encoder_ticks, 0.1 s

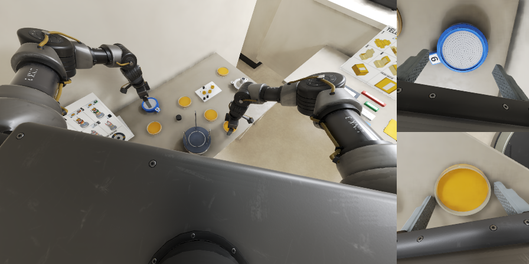R joints 73 8 -120 74 -55 -8 68, 499 -108 17, 0 0 -100, -100 0 0, 102. L joints 80 41 -118 69 -54 4 67, 552 428 79, 0 0 -100, 81 58 0, 110. Torso joints 881. Base. Camera 108 12 753, 39 8 -92, 20 -98 0
2875,2136,686,2887,1425,1956,2822,102,2953,2514,706,2837,1428,2092,2814,110,881,0,0,2048

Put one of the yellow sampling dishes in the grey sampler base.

2874,2136,687,2888,1425,1955,2823,83,2953,2514,706,2837,1428,2092,2813,110,881,0,0,2048
